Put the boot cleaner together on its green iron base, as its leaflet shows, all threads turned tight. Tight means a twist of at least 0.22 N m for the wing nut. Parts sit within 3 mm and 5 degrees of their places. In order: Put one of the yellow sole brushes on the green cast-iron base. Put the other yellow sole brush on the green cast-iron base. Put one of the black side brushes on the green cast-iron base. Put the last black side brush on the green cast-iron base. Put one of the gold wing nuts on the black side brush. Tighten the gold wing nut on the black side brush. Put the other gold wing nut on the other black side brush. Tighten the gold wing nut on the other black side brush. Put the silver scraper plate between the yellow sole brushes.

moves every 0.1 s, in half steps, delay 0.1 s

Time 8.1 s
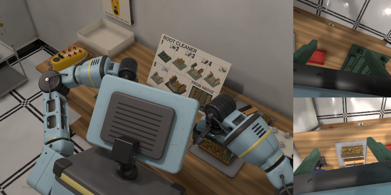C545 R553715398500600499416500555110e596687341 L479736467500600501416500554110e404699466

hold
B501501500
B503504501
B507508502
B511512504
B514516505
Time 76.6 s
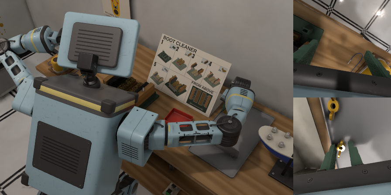C545 R597794507487599509582516445028e575732432 L399751544500600500409500541110e323711540

R518500488494500489500
R518502488492500487500
R516502488492500489500
R513502492494500489500
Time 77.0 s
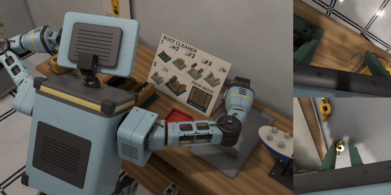C545 R601794505494600504583507444028e575732432 L399751544500600500409500541110e323711540

R509502495495500493500
R505502497496500497500
hold
R500502500
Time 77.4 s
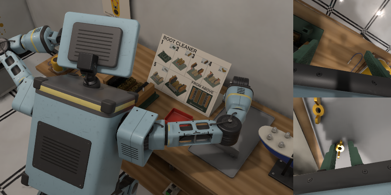C545 R603794503500600500583501444028e575731432 L399751544500600500409500541110e323711540

hold
hold
R500500500500500500472
hold
hold
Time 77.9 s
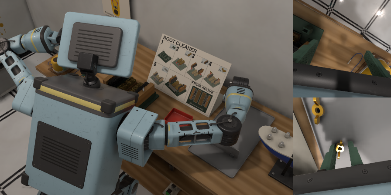C545 R603794503500600500583500444025e575731432 L399751544500600500409500541110e323711540

hold
R500496500
R498474500
R498448500
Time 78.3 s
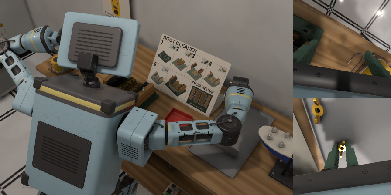C545 R603794503500600500583500444016e575731432 L399751544500600500409500541110e323711540

R498424498
R495406495
R479402489500498500500
R461410478500494500500
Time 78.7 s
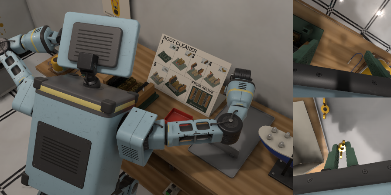C545 R602778503500600500583500444016e575727431 L399751544500600500409500541110e323711540

R442424469500484500500
R426436465498476500500
R414452467498472500500
R405464470498472500500e496490469
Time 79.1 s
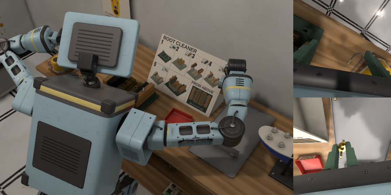C545 R590761497500600501589500454016e575723424 L399751544500600500409500541110e323711540

R401474475498470502500e495486477
R399482483500470502500e499494490
R396488493500470502500e499494506
R394490503500468502500
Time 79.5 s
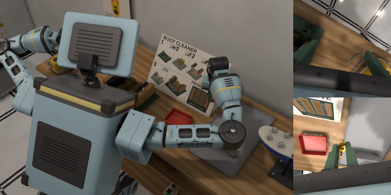C545 R569754492501600501597499474016e574722419 L399751544500600500409500541110e323711540

R395494515498468502500
R394498523498468502500
R398500533500468502500
R401500540500470502500
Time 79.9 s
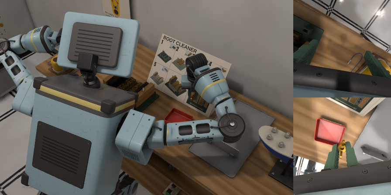C545 R546752494501600500600499498016e574719427 L399751544500600500409500541110e323711540

R406502549500470500500e485476591
R409506555500468500500
R412506560500468502500
R414506562502470502500
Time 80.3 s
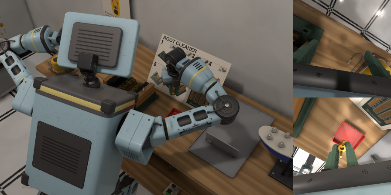C545 R525753505501600500597499522016e571715447 L399751544500600500409500541110e323711540

R418508565502470500500
R421510567500468500500e450494594
R423510570500468500500e445490587
R423508570502470500500
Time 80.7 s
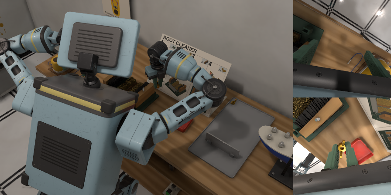C545 R506755520500600499589500545016e562713469 L399751544500600500409500541110e323711540

R421508569502470500500
R423510570502470500500
R423510570502470500500
R421510569502468500500
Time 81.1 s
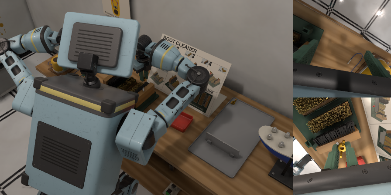C545 R489756535501600500576500565016e547713487 L399751544500600500409500541110e323711540

R419510567500468500500
R418510565502470500500
R416510562502470500500
R415510556502470500500
